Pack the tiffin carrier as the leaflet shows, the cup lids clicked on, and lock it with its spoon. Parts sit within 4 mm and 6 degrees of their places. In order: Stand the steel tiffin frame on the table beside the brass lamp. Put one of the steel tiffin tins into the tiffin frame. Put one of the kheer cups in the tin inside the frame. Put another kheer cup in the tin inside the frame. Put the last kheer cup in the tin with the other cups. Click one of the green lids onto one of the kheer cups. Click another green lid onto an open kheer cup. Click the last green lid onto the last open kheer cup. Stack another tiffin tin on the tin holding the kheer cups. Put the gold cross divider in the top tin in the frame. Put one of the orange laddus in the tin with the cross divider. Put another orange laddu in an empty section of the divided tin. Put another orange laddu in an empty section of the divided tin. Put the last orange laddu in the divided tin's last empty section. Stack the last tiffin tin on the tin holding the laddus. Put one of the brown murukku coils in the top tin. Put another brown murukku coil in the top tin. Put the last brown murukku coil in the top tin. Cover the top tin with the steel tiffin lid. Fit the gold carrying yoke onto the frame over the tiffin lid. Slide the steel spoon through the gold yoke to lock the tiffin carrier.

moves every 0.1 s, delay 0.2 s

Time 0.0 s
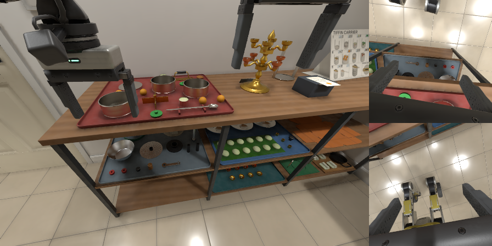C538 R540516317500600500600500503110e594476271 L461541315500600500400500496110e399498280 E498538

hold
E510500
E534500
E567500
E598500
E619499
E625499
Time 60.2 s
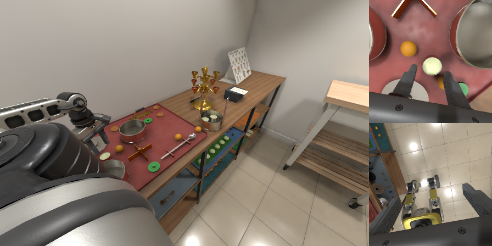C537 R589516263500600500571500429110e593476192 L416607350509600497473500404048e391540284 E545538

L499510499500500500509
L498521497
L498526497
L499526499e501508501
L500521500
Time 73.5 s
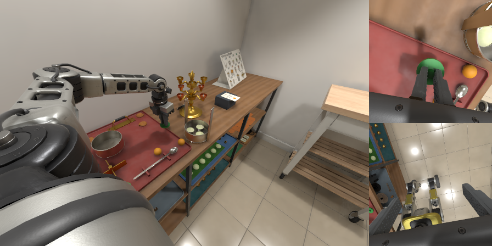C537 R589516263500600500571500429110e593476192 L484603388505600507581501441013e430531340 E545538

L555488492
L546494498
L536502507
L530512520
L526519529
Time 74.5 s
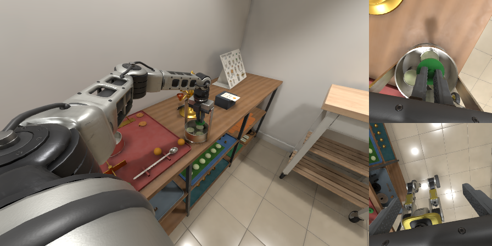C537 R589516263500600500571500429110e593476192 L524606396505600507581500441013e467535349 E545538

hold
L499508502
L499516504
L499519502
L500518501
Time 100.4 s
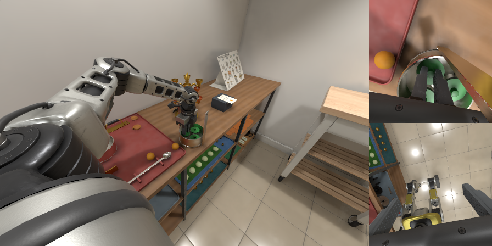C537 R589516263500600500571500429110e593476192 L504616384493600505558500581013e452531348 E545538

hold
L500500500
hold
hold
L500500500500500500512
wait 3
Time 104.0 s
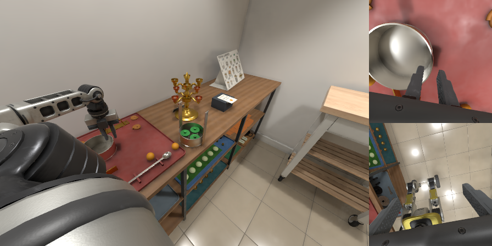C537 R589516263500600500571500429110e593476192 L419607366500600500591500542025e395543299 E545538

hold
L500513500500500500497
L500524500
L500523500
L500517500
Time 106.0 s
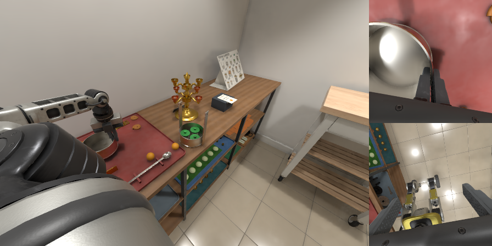C537 R589516263500600500571500429110e593476192 L426610367500600500591500542004e397542302 E545538

L557489507500498500500e516494532
L557489507500498500500
L557489507
L557489506500499500500
L556489506500498500500
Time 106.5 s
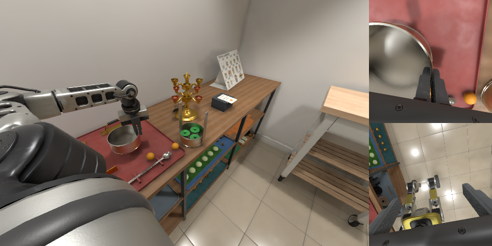C537 R589516263500600500571500429110e593476192 L456604371500600500589500545004e406537320 E545538

L556490507500497500500
L557491507500494499500
L557492506500489499500
L555496505500481500500e546484526
L551499505500475500500
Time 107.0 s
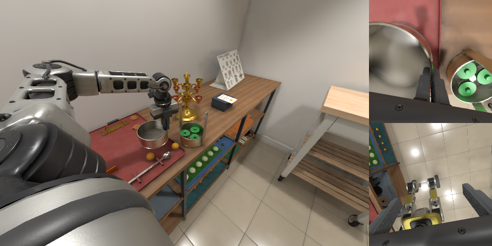C537 R589516263500600500571500429110e593476192 L488599374500600500584500555004e427529338 E545538

L540500504501476500500
L527502502500482500500
L514501501500490500500
hold
hold
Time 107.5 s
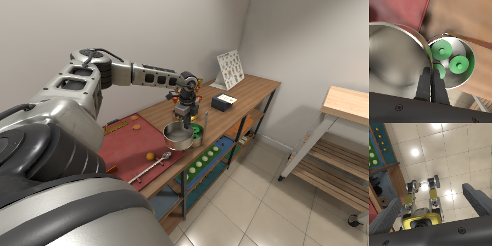C537 R589517263500600500571500429110e593476192 L507600376500600500559500581004e444525346 E545538

L499499500
hold
hold
L499499500
hold
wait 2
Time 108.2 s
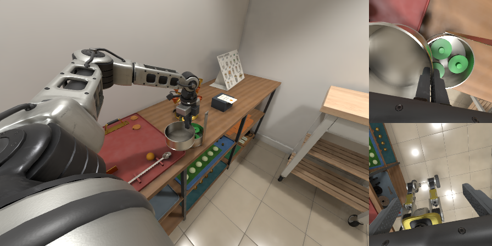C537 R589517263500600500571500429110e593476192 L507600376500600501558499581004e444525346 E545538

L507500510
L514500520
L518499526
L519499527
L520500528
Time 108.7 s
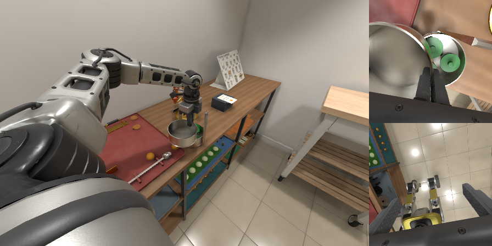C537 R589517263500600500571500429110e593476192 L512600383500600500559500581004e452526348 E545538

L519500527500500500500
L515503521
L510506515
L505510508
L502512502
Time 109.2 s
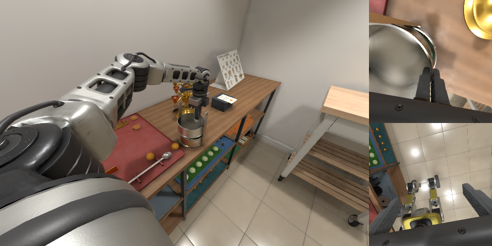C537 R589517263500600500571500429110e593476192 L521601396500600500559500581004e469529349 E545538

L500508500
hold
hold
L500500500500500500514
hold
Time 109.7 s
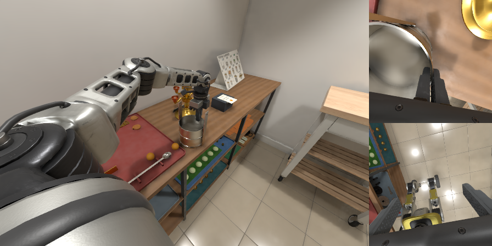C537 R589517263500600500571500429110e593476192 L521604396500600500559500581004e470531349 E545538

hold
hold
L500498500
L500488500
L498478499
L491479495
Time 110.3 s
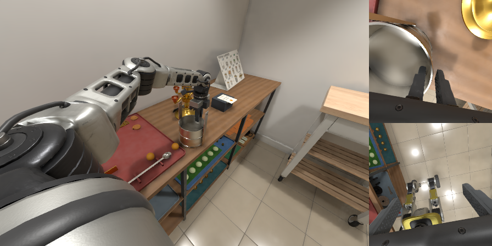C537 R589517263500600500571500429110e593476192 L521602396500600500559500581018e470530349 E545538

L482486490
L467493482e457489497
L454496475e443491492
L447497470
L445499468499499500500
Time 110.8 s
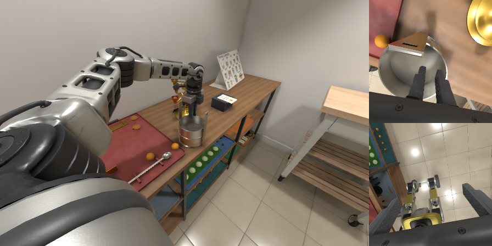C537 R589517263500600500571500429110e593476192 L504595387500600501559500581018e450524347 E545538

L446502467500493501500
L447504465500486502500
L447507463500480503500
L448509462501475504500
L449510461501473504500e459525457
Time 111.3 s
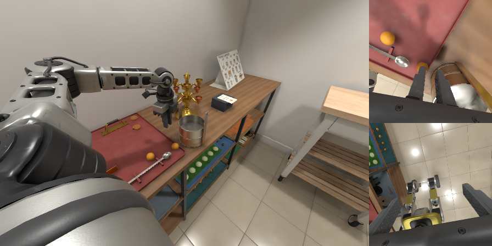C537 R589517263500600500571500429110e593476192 L478596370498600501542500591018e418532332 E545538

L448510461500472504500e462524452
L448511461499472504500e467522448
L448511461499473505500e472518445
L448510460499473505500e478515442
L448510460499473505500e482510439
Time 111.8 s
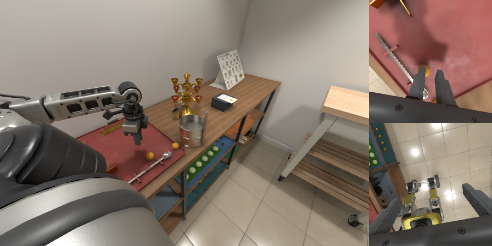C537 R589516263500600500571500429110e593476192 L450602349491600499492500600018e398544305 E545538

L450510461498474504500e487503440
L454509463498476503500e491489446
L464506471498481503500e495486460
L475504481498486503500
L487503491499493501500
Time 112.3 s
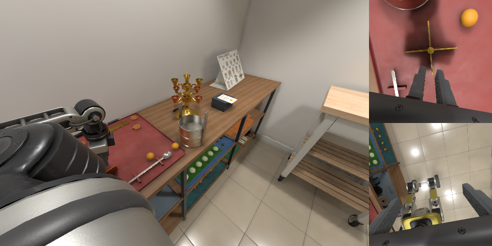C537 R589516263500600500571500429110e593476192 L424606329486599492448500586018e391543275 E545538

hold
hold
L500500500500500501500
hold
hold
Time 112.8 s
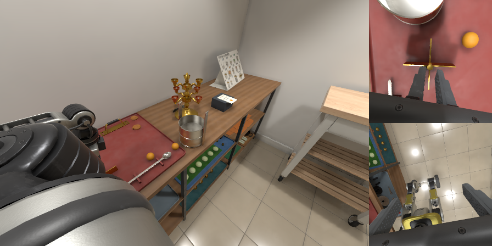C537 R589516263500600500571500429110e593476192 L421607326486598490443500582018e391543271 E545538

L500512500500500500510
L500524500
L500524500
L501517500
L501509500e500498505
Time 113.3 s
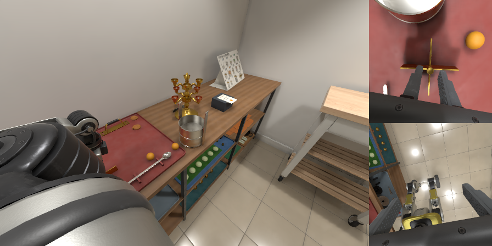C537 R589516263500600500571500429110e593476192 L421615326485598490443500582028e391544273 E545538

hold
hold
hold
L500500500500500500472
hold
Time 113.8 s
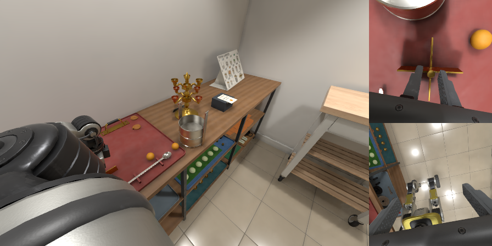C537 R589516263500600500571500429110e593476192 L421617326486598490443500582028e391543274 E545538

hold
hold
L500495500
L501486501500501500500
L508480505500508500500
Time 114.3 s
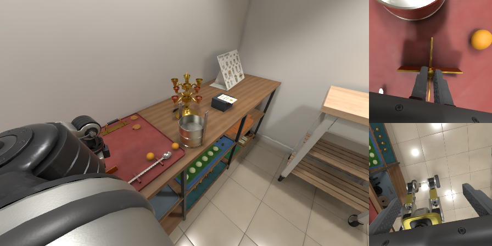C537 R589516263500600500571500429110e593476192 L421616326486598490443500582013e391543274 E545538

L520479512500520500500
L532479519500530500500e501497532
L540479523500538500500e505497543
L545480526500542499500e509497549
L546480526500543499500e513495550
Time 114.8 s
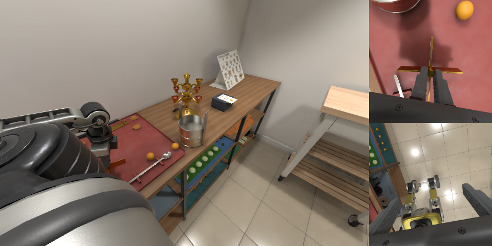C537 R589516263500600500571500429110e593476192 L434605334483598497483500599013e392540287 E545538

L547480527500543500500e516495550
L547480526500543500500
L547480526501543499500
L547480526501543499500
L547480526500543500500
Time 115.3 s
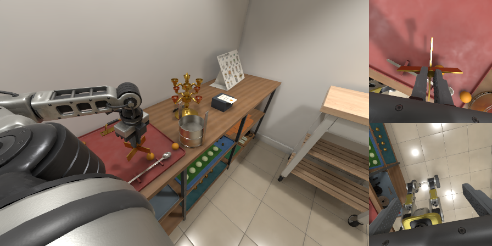C537 R589516263500600500571500429110e593476192 L460594348487599511562500579013e402536314 E545538

L547480526500543500500
L548480525501543499500
L548479525501543499500
L547482526501543500500
L546489528500543500500
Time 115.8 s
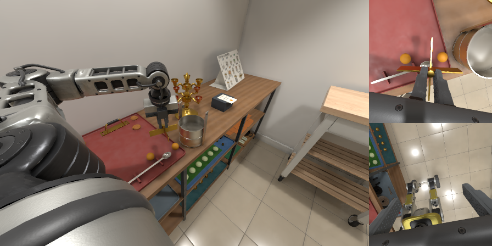C537 R589516263500600500571500429110e593476192 L487583363499599517600499508013e418531333 E545538

L542500531500542500500e533490519
L537511535501540499500
L529515533501533499500
L519516525501523500500
L510511515501514499500
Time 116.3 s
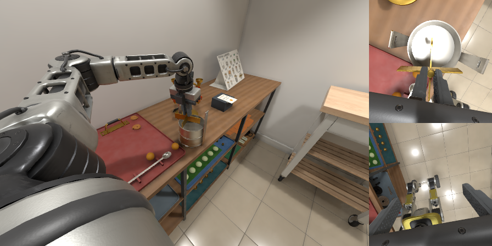C537 R589516263500600500571500429110e593476192 L509584379511599513578499438013e437527343 E545538

L503505506
hold
hold
hold
L500509500500500501500
L501519500
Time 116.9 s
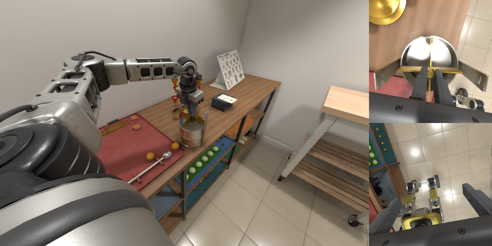C537 R589516263500600500571500429110e593476192 L512587383514598512570499428013e440528345 E545538

L501528500500499501500
L500531500
L500526500
L500517500
L500508500
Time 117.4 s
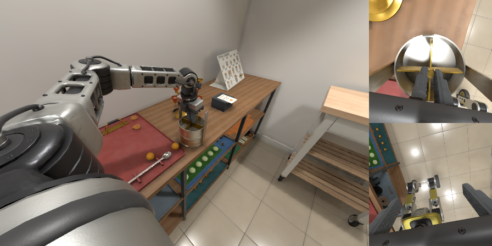C537 R589516263500600500571500429110e593476192 L512599383512599512570500429013e442532345 E545538

hold
hold
L500501500500500500514
hold
hold
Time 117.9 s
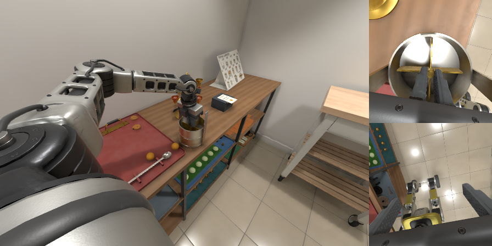C537 R589516263500600500571500429110e593476192 L512602384512599512570500429018e442532346 E545538

hold
L500495500
L500486499
L494481497500495500500
L484483492500487500500
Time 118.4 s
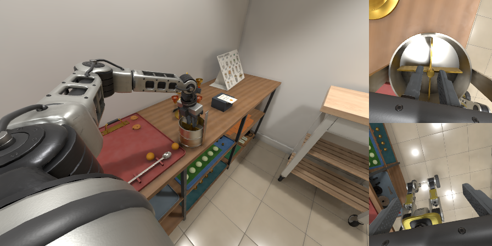C537 R589516263500600500571500429110e593476192 L512600383512599512570500429027e442532345 E545538

L472490485500478500500
L460496479501469500500
L454503474501463501500
L454509472502462502500
L454514470503462503500
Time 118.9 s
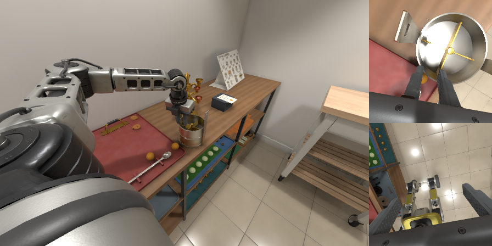C537 R589516263500600500571500429110e593476192 L495595374505598518595501469027e426531338 E545538

L454517469503461503500
L456518470502462504500
L458517472501465504500
L465514476501471503500
L474510481500478503500e490502488
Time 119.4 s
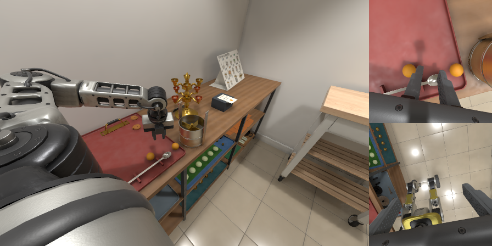C537 R589516263500600500571500429110e593476192 L470604358485597519592507538027e412533326 E545538

L485506488500486502500e495502493
Le498501497
L499500500
hold
hold
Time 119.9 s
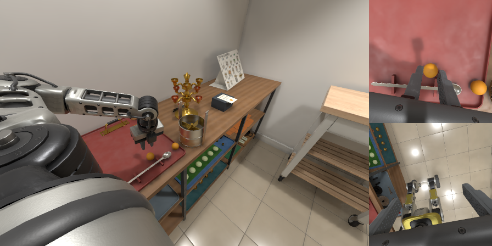C537 R589516263500600500571500429110e593476192 L463607352479596516581508558027e408533323 E545538

L501511500499500500524
L501522499
L501528500
L501528500500500500500
L500522499
L500514499
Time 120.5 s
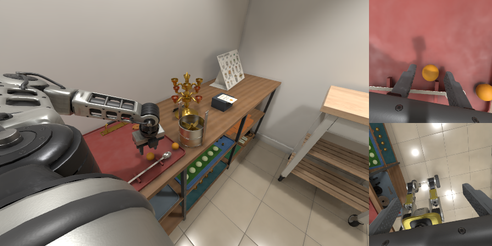C537 R589516263500600500571500429110e593476192 L463616352478596515581509558051e412534327 E545538

L500507500
hold
hold
hold
L500500500500500500481
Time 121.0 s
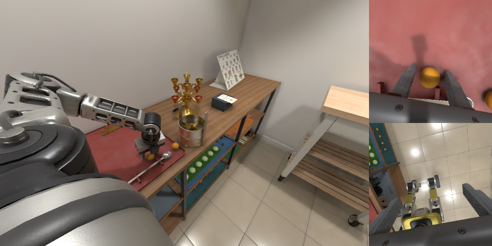C537 R589516263500600500571500429110e593476192 L463622352478596515581509558051e413534328 E545538

hold
hold
hold
L500494500
L502485501
L510476506500504500500
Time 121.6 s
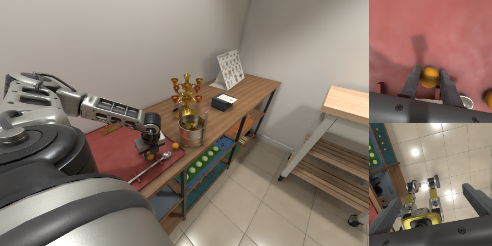C537 R589516263500600500571500429110e593476192 L463622352478596515581509558034e413534328 E545538

L520471513500509500500
L531468521500512500500
L539466526500515500500
L544465528500517500500e529493524
Re501498499 L544466529501518500500e533489523
